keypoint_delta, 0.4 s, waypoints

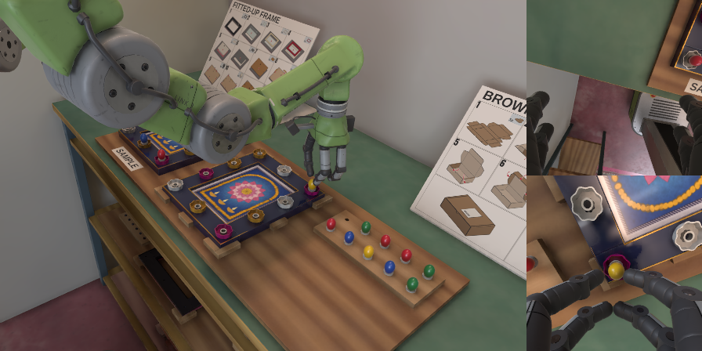R 150 505 757, 0 100 0, -28 0 96, 18, tips 19 -17 145, 18 17 145, -18 6 143, -18 -10 143. L -476 416 1041, 0 100 0, 80 0 -60, 126, tips 18 74 147, 18 -74 147, -18 -74 147, -18 74 147. Base. Camera 584, 3 56 83, 100 -5 0

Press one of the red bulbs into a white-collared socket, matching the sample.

R516483441500501494497501504t500497502i500503502m500513503r500491503 L500500500 B500500500
